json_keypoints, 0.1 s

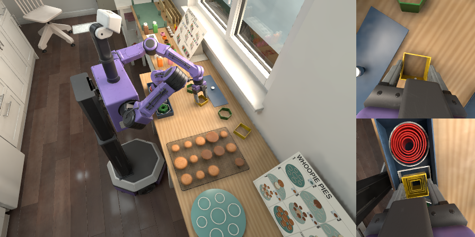R 313 45 899, 2 17 -98, 99 -15 0, 59. L 571 -105 886, 7 -34 -94, -98 -20 0, 69. Base. Camera -15 -883 1928, 28 53 -80, 89 -46 0
{"right": {"points": [310.5, 24.1, 1017.0, 274.4, 51.1, 899.0, 352.3, 39.1, 898.8]}, "left": {"points": [562.2, -63.5, 998.8, 527.1, -113.7, 886.4, 614.3, -95.8, 886.4]}, "base": [0.0, 0.0, 0.000]}

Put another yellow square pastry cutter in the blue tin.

{"right": {"points": [310.2, 23.8, 1007.0, 280.4, 50.1, 889.0, 346.1, 40.0, 888.9]}, "left": {"points": [562.4, -63.5, 999.6, 533.7, -112.4, 887.2, 608.0, -97.1, 887.2]}}
